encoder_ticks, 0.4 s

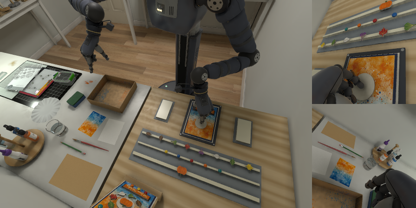R joints 78 53 -80 129 49 -86 75, 480 -167 243, 0 0 -100, 100 0 0, 65, tips 15 -8 124, 15 99 126, 6 44 74, -10 40 66, -21 39 59. L joints -17 34 -7 129 1 -96 76, 346 335 28, -8 -11 -99, -58 -80 13, 47, tips 15 -4 125, 14 -89 125, 6 -44 74, -10 -40 66, -21 -39 59. Torso joints 718. Base. Camera 726 445 705, -39 -41 -83, -60 79 -11
2933,2649,1142,3521,2606,1075,2905,65,15,-8,124,15,99,126,6,44,74,-10,40,66,-21,39,59,1856,2437,1964,3511,2063,954,2909,47,15,-4,125,14,-89,125,6,-44,74,-10,-40,66,-21,-39,59,718,0,0,2048

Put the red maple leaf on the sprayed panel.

2933,2650,1141,3520,2605,1075,2905,65,15,-8,124,15,103,124,6,44,74,-10,40,65,-21,39,59,1892,2451,1976,3531,2101,902,2898,48,15,-4,125,15,-90,125,6,-44,74,-10,-40,66,-21,-39,59,718,0,0,2048
